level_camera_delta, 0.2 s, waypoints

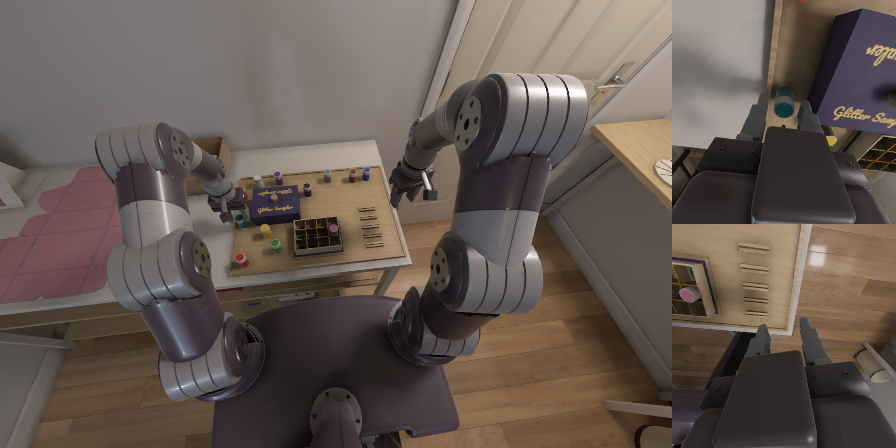R 190 566 422, 0 100 1, 91 0 40, 44. L -320 685 438, 0 100 1, 99 0 12, 44. Base. Camera 745, 0 86 51, 100 0 0

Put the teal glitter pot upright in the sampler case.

R500500500500500500500 L500505500500500500500 B500500500
